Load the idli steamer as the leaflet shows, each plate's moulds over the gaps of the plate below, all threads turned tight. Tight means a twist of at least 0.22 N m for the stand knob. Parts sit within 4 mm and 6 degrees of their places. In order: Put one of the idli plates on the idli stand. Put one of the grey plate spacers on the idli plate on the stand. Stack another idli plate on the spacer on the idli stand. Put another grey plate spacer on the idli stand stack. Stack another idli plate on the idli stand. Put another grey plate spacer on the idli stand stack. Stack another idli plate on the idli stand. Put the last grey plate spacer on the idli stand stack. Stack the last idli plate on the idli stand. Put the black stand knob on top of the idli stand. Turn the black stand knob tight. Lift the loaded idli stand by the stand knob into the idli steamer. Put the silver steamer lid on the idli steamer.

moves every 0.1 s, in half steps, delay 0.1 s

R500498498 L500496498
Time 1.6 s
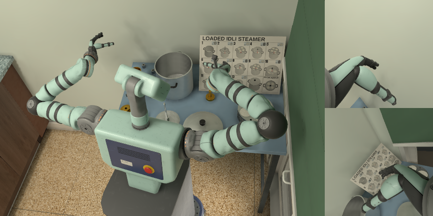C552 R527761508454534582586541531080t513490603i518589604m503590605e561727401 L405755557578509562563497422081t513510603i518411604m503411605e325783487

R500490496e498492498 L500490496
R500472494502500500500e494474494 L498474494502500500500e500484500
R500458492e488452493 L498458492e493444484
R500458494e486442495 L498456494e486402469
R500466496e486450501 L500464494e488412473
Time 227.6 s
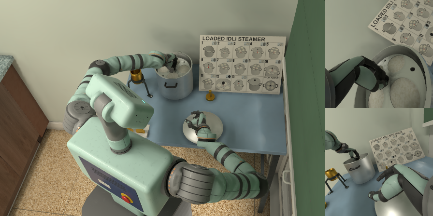C552 R496817481431547556563500578021t512516604i513563606m505537563e549785376 L479814562508599515453517413019t513475604i518442605m504446605e405747497

hold
hold
hold
hold
hold
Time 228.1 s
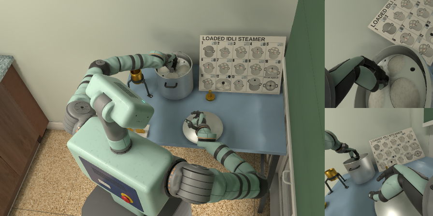C552 R496817481431547556563500578021t512516604i513563606m505537563e549785376 L479814562508599515453517413019t513475604i518442605m504446605e405747497

hold
hold
hold
hold
L502488494
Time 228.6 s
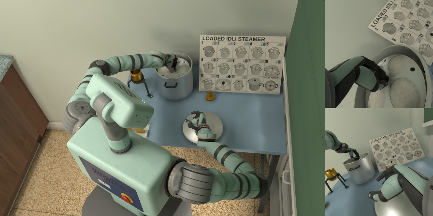C552 R496817481431547556563500578021t512516604i513563606m505537563e549785376 L479814562508599515453517413019t513475604i518442605m504446605e405747497

L502494494500502500500
L500496494
L500496494
hold
hold
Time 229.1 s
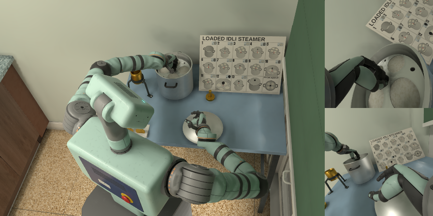C552 R496817481431547556563500578021t512516604i513563606m505537563e549785376 L479816562508599514452516414019t513475604i518442605m504446605e406749497

L500486492
hold
hold
hold
L500494494t502484495i499512497m500504498
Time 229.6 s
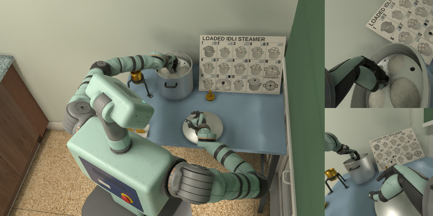C552 R496817481431547556563500578021t512516604i513563606m505537563e549785376 L479816562508599514452516414019t513475604i518442605m504446605e406749497

Lt500495498i500504499m500502499
Lt500501500i500499500m500499500
Lt500501500i500499500m500499500
Lt500502500i500499500m500498500
Lt500502500i500498500m500498500
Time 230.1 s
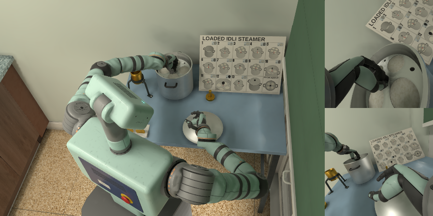C552 R496817481431547556563500578021t512516604i513563606m505537563e549785376 L479816562508599514452517414023t513478604i518440605m504444605e406749497

Lt500506500i500495500m500493500
Lt500512501i500488500m500486500
Lt500512501m500485499
Li500495500m500491500
Li500501500m500499500
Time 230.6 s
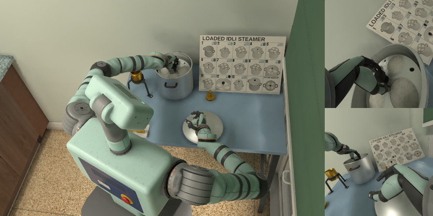C552 R496817481431547556563500578021t512516604i513563606m505537563e549785376 L479816561508599515452517414049t513490605i518428605m504428605e406749497

hold
hold
hold
hold
hold
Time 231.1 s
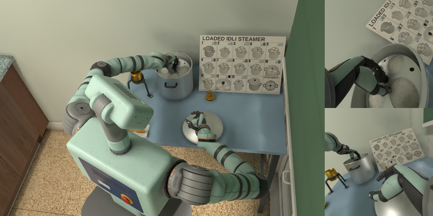C552 R496817481431547556563500578021t512516604i513563606m505537563e549785376 L479816562508599515452517414049t513491605i518430606m504430605e406749497

L498496498
hold
L498496498
hold
hold
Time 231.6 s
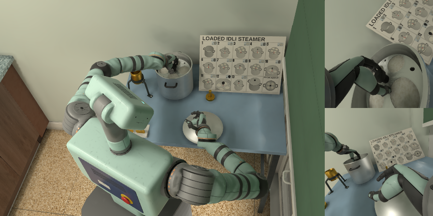C552 R496817481431547556563500578021t512516604i513563606m505537563e549785376 L479816562508599515452517414049t513491605i518430606m504430605e406749497

R509502475 L498474496
R519508451 L498452496i500499500
R528512430e518500433 L500438496500500498500m500499500e489462509
R533514420e519496423 L501434490498500496500t500502500i500498500m500498500
R530512430e512496431 L508442467491500489500
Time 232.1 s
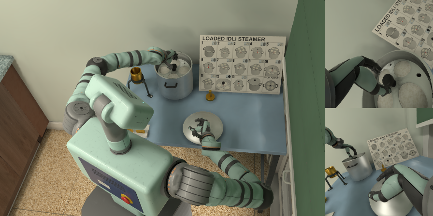C552 R502820467432547556563500577021t513516604i513563606m505537563e553785362 L479804561510599514453517413050t513492605i518429606m504429605e403741499

R519506449e507496449 L517458445487500481500
R508502473e502498474 L526478424485500479500
Re500500494 L531492412483500479500
R500498500 L533498408483500479500
L532500406483500479500
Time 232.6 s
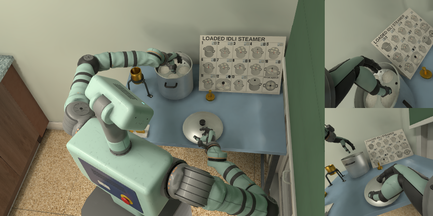C552 R505822461431547556563500578021t513516604i513563606m505537563e554784355 L487799540528596500456513411052t513493605i518429606m504428605e395740499

L532498404485502479500
L534500404485502479500
L532512406483500477500
L531524408483500477500
L529540416483502477500
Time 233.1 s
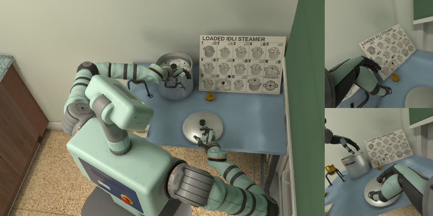C552 R505821461431547556563500578021t513516604i513563606m505537563e554784355 L496801517545588488458509410052t513493605i518429606m504428605e393748497

L526556426482500475500e503572476
L522570435483500477500e502580468
L519578443483500479500e501588458
L515580449485500479500e501588452
L513576455487500481500e503580450
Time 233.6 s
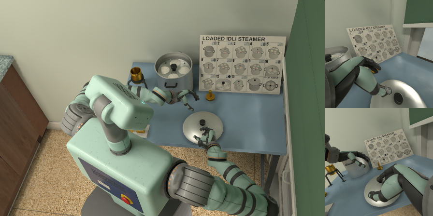C552 R505822461431547556563500578021t513516604i513563606m505537563e554784355 L503821497564572473459502409052t513493605i518428606m504428605e393774486

L508562465489500485500e503562456
L505542478493500488500
L503520488
L500504496
hold
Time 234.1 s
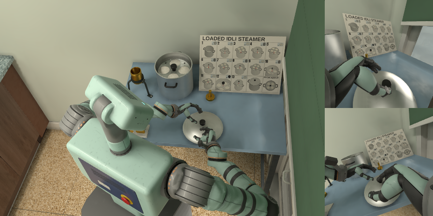C552 R505821461431547556563500578021t513516604i513563606m505537563e554784355 L505831491570565469459500409052t513493605i518428606m504428605e394784479

hold
hold
hold
R498498500 L500496500
hold
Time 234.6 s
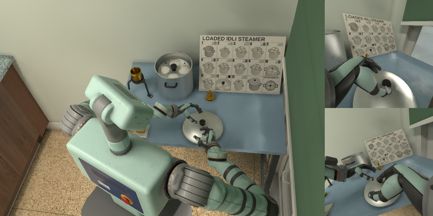C552 R505822461431547556563500578021t513516604i513563606m505537563e554784355 L505831491570565469459500409052t513493605i518428606m504428605e394784479

hold
hold
L504514496
L510530493t500499500i500501500m500501500
L512530493t500495500i499503500m500502500
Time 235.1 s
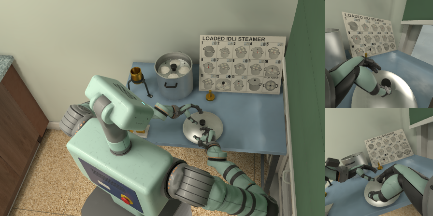C552 R505822461431547556563500578021t513516604i513563606m505537563e553785355 L507835491570565469459500409052t513493605i518429606m504428605e396786477

L514524493t500499500i500501500
L512520493t500497500i500502500
L510516493t500488498i500508499m500505499
Lt500498500i500501500m500501500
L500500498t500502500i500499500m500501500
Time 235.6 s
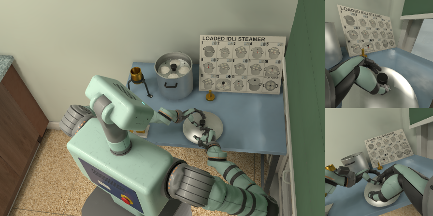C552 R505822461431547556563500578021t513516604i513563606m505537563e553785355 L510840489570565469459500409038t513484604i518435605m504432605e400789474

hold
Lt500494500i500507500m500505500
Lt500488500i500512500m500511500
Li500512500m500512500
Lt500489500i500512500m500512500
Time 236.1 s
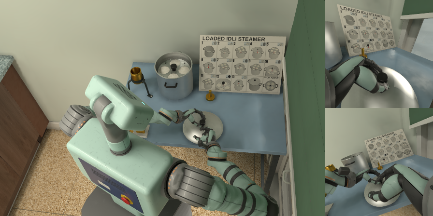C552 R505822461431547556563500578021t513516604i513563606m505537563e553785355 L510840489570565469459500409026t513480605i518442606m504441605e400789474

Lt500500499i500502499m500502500
Lt501489497i499506498m500501499
Lt502478492i499512495m500503497
Lt502472490i499516494m500507497
Lt502474490
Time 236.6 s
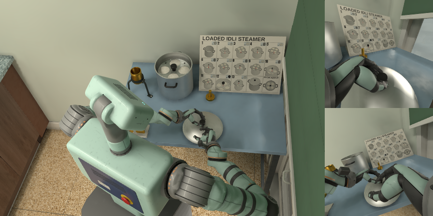C552 R505822461431547556563500578021t513516604i513563606m505537563e553785355 L510840489570565469459500409023t513478604i518444605m503442605e400789474

Li499518494m500509498
hold
Lm501509497
hold
L498486500
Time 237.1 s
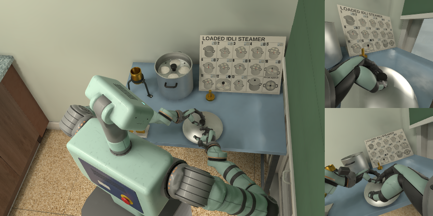C552 R505822461431547556563500578021t513516604i513563606m505537563e553785355 L510840489570565469459501409022t513478604i517444605m503442605e400789474

L498468500
L500448504500498498500
L501434512500494500500e494472528
L501420520500492500500e496464534
L504406528500488500500e498460534
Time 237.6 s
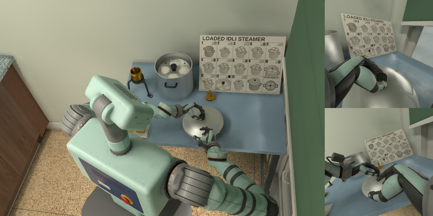C552 R505822461431547556563500578021t513516604i513563606m505537563e554785355 L510826492571565472463500407022t512478604i517444605m503442605e398783480

L504398534500486500500e500458534
L500396538500486498500e502456532
L495400546500484498500e500454530
L490410559500484500500
L480428573500484500500
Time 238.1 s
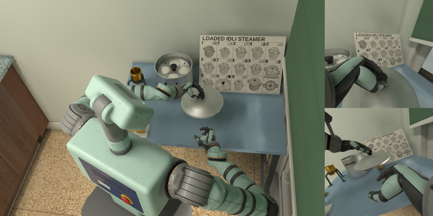C552 R505822461431547556563500578021t513516604i513563606m505537563e553784355 L510800506574565482477500403022t512478604i517444605m503442605e398771488

L469448586500484500500
L461466590500484500500
L458482595502484500500e483470513
L456492597502484500500e485472513
L456494597500484500500
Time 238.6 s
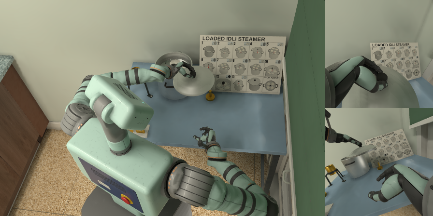C552 R505822461431547556563500578021t513516604i513563606m505537563e553785355 L500793532576565494492500400022t512478604i517444605m503442605e393762493

L456496595500486500500
L456496595502486500500
L449496587502486500500
L436496574500484500500e486480505
L435496552500486500500
